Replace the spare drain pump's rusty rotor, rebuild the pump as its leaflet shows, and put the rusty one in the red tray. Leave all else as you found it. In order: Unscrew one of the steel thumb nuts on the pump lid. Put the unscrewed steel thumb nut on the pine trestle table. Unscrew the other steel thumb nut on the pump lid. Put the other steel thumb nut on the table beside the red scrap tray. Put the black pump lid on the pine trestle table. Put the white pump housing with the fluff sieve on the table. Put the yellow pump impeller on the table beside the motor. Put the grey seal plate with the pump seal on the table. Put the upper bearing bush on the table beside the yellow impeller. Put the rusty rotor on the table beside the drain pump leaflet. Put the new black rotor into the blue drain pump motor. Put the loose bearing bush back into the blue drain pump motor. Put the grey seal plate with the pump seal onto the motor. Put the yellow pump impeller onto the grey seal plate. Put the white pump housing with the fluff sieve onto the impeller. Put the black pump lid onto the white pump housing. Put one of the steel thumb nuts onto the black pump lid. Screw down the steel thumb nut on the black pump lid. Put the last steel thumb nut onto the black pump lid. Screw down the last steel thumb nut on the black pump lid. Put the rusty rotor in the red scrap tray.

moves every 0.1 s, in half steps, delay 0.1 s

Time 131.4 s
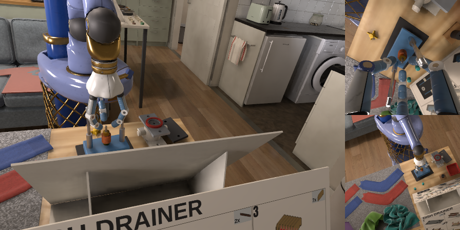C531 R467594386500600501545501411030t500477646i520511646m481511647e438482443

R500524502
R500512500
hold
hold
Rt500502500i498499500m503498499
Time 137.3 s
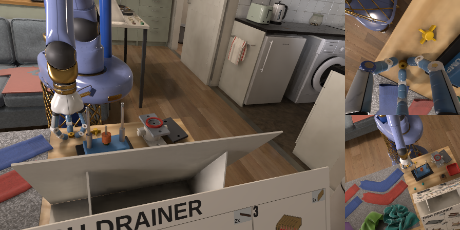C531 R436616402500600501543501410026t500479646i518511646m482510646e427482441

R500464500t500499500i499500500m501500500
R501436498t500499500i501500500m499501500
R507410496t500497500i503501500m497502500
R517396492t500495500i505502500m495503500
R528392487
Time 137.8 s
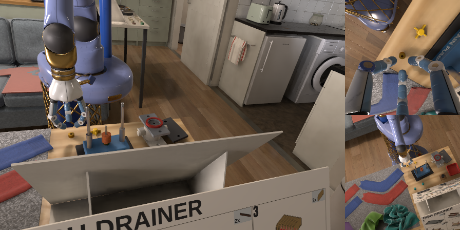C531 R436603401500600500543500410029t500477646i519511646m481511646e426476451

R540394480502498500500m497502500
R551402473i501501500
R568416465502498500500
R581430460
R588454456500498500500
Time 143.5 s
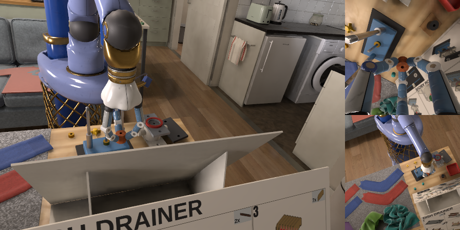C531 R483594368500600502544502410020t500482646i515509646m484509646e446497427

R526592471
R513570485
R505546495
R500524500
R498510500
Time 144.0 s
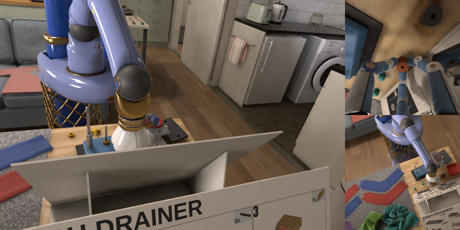C531 R488612362501600502544501410020t500482646i515509646m484509646e451508421

hold
R500500500
hold
Rt500504499i495497498m505497498
Rt500499500i499500500m501500500
Ri501501500m499500500
R500500500t500498500i501501500m499501500
Rt500498500i502501500m498501500
Rt500497500i502501500m498501500
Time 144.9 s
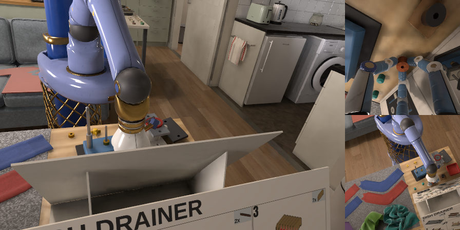C531 R488613362501600501544501410025t500479646i517510646m482510647e451508420

Ri503502500m497502500
Rt500498500
Rt500498500i502501500
Ri502501500m499501500
R500498500m499501500
R500496500
R500486500
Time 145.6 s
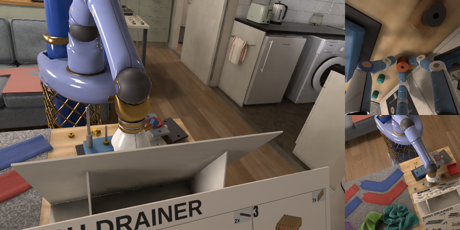C531 R488613362501600501544501410033t500476646i521512646m479512647e451508421

R500470500
R516454508500506500500t500497500i502501500m498501500
R545440524500516500500
R574446540500526500500m498501500
R592462550500530500500
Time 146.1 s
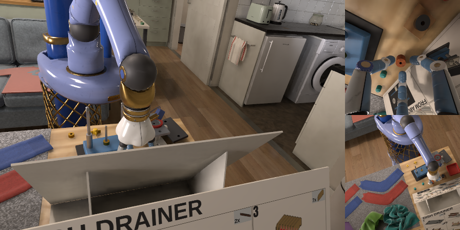C531 R494602365501600501537500407037t500473646i523513646m477513647e454502426

R585486545500528502500
R559502531500520500500
R531508517502512500500
R510506508
R502502501500500500500
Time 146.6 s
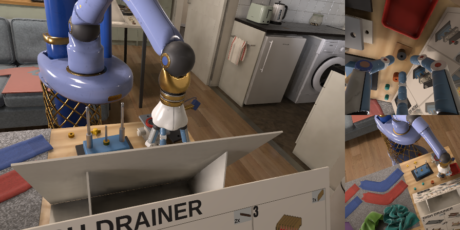C531 R509600374500600501519501402038t500473646i523513646m477513647e462503430

hold
hold
R496512499
R494524499
R496538499
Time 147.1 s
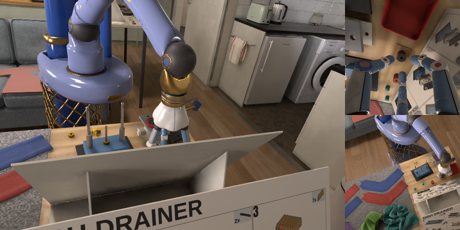C531 R510601374500600501519501402038t500473646i523513646m477513647e462504430

R496546499
R498540499
R498526499
R500512500
hold
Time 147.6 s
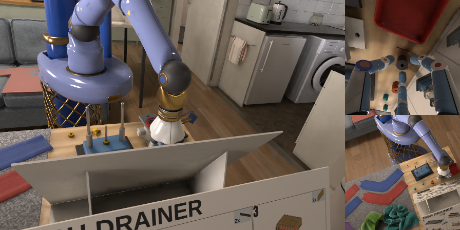C531 R509612374500600501519501402038t500473646i523513646m477513647e464508427

hold
Rt500502500i498499500m502499500
Rt500504500i496498500m504497500
Rt500504500
Rt500504500i496497500m504497500
Rt500504500i496497500m505498500
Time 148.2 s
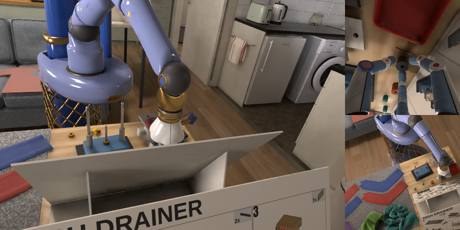C531 R509612374500600501519501402029t500477646i519511646m480511647e464508427

Rt500504500i496497500m505498500
Rt500504500i496498500m505498500
Rt500504500i496498500m505497500
Rt500502499i497498498m503498498
Rt500505498i493496496m507496496
Rt500508496i489494494m511493493
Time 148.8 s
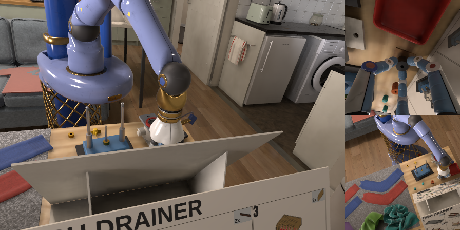C531 R509612374500600501519501402022t500480647i516509647m484509647e464508427

hold
hold
Rm510494495
hold
hold
R500484500
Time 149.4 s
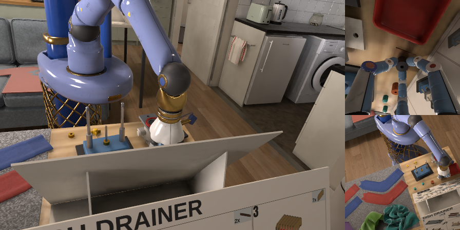C531 R509612374500600501519501402020t500481646i516509646m485509646e464508427

R498462500
R494430501
R486406503500498500500
R469396510500494500500
R452396516500490500500
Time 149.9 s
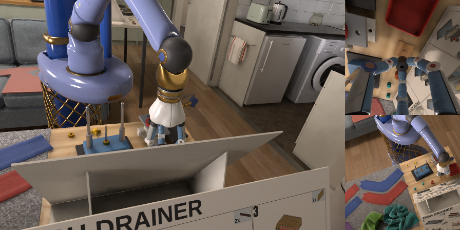C531 R507596374500600501520501402020t500481646i516509646m485509646e460501431

R435406520502486500500
R419418524502484500500
R408430527502482501500
R401440532500480502500
R399456533500480502500
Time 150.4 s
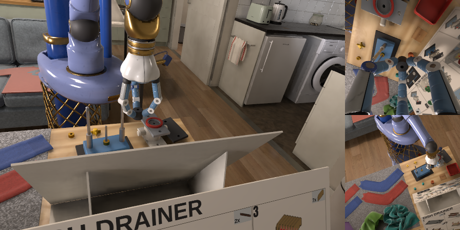C531 R487573380501600500534500406020t500481646i516509646m485509646e446484443

R402472530502482501500
R425488522502486501500
R452500514502490501500
R477504506
hold
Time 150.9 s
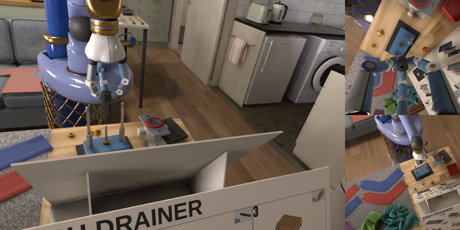C531 R467569386501600501546500411020t500481646i516509646m485509646e435476454

hold
hold
R500508500
R502520500
R502540500
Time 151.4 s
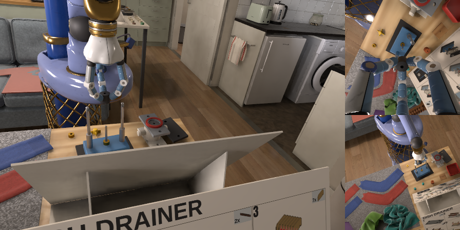C531 R467570386501600501546501411020t500481646i516509646m485509646e434476454

R500556500
R500564500
R500562500
R500548500
R499534502e498508484
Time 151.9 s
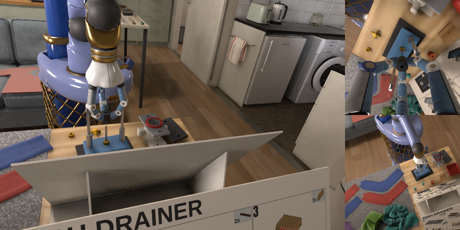C531 R467586386500600501546501411020t500481646i516509646m485509646e437480447

R499522502
R500514500
R502508500
R500502500
hold
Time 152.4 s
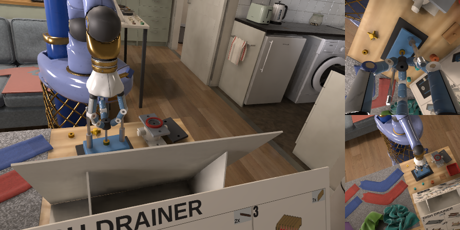C531 R467590386500600501546501411020t500481646i516509646m485509646e437481445

hold
R500510500
R500526500
R500542500
R500550500
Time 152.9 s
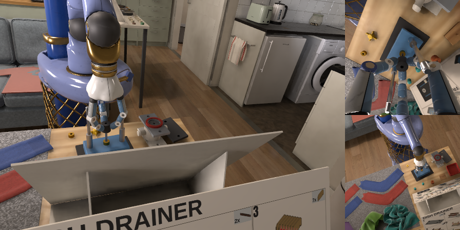C531 R467595386501600501546501411020t500481646i516509646m485509646e438482443

R500544500
R500530500
R498512500
hold
hold
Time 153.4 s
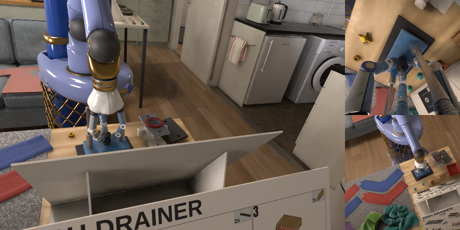C531 R467602386501600501546501411020t500481646i516509646m485509646e439485439

R500500500
Rt500506497i492496496m508496496
Rt500502499i497499499m503499499
Rt500499500i501500500m499500500
Rt500499500i501501500m499500500
Rt500498500i502501500m498501500
Rt500497500i502501500m498501500
Rt500496500i503502500m497502500
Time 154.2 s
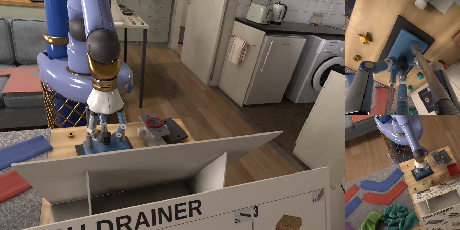C531 R467602386501600501546501411025t500479646i518510646m483510647e439485439

Ri503502500m496502500
hold
hold
Ri501501500
R500496500
R500492500
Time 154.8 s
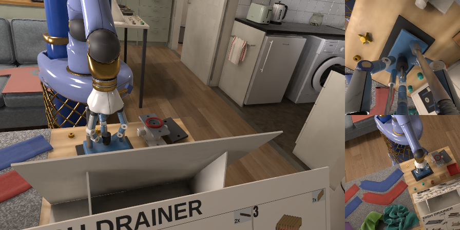C531 R467602386501600501546501411033t500475646i521512646m479512647e439485439

R500480500
R500464500
R500434500
R500408500
R500392500
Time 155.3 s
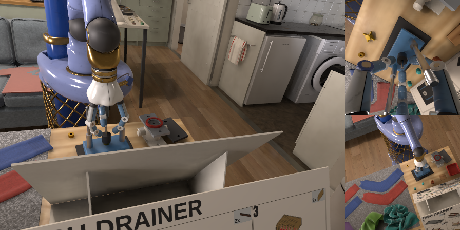C531 R467591386501600501546500411033t500475646i521512646m479512647e436480446

R498390500t500502500i499499500m501500500
R487408507i496498499m504498499
R471436515t500501500i499499500m501499500
R447480527t500502500i497498499m504498499
R427522536502502501500t500500501i501500500m499500500
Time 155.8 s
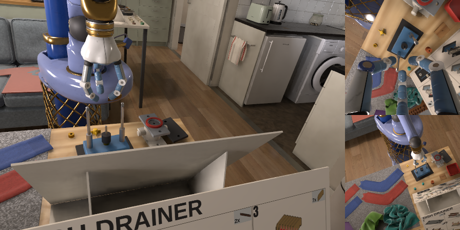C531 R463568388501600500546500411029t500477646i519511646m481511646e431474458

R419556540
R423574539500502500500i501501501
R430586536500502500500
R438592532
R450594524500502502500
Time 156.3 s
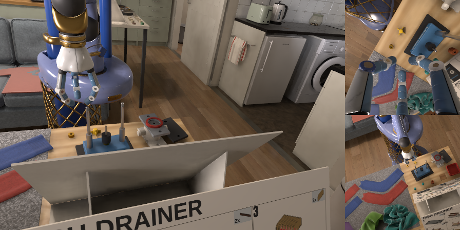C531 R444583397501600501544500410030t500477647i520511647m480511646e428473461

R462592520
R478572512
R491546504
R497522503
hold
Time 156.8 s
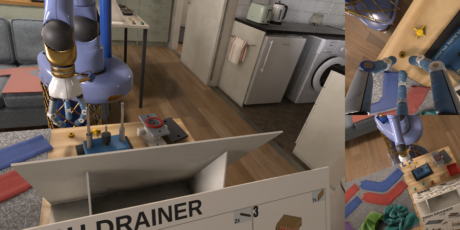C531 R436605402500600501544501410030t500477647i520512647m480511646e427477449

hold
hold
R500510500
R500522500
R502538500
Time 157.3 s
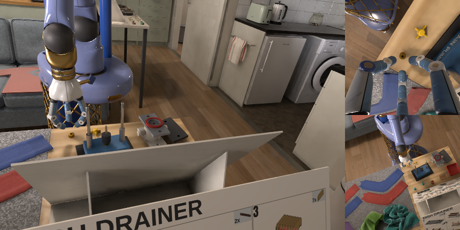C531 R436606402500600501544501410030t500477647i520512647m480511646e427478449

R502546500
R500540500
R498526500
R499512502
hold
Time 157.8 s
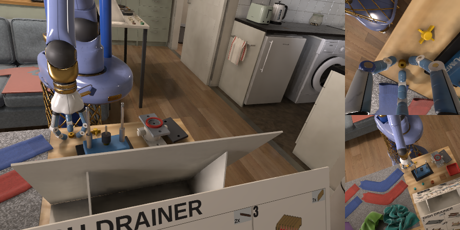C531 R436616402500600501544501410030t500477647i520512647m480511646e429482441

R500502500t500506500i496497500m504498500
hold
Ri496497500
Rt500506499i496497500m504498500
Rt500506500i496497500m504498500
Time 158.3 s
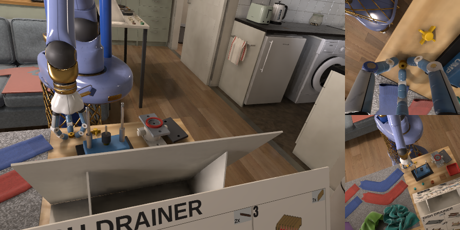C531 R436616402500600501544501410021t500482647i516510647m483509646e429482441

Ri496497500m504498500
Rt500505500i495498500m504498500
Rt500502498i497498498m503498498
Rt500505497i493496496m507496496
Rt500508495i489494493m511494493
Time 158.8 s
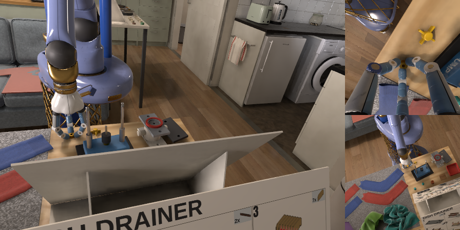C531 R436616402500600501544501410014t500487647i514508647m486508647e429482441

hold
R500502500m510494495
hold
hold
R500486500
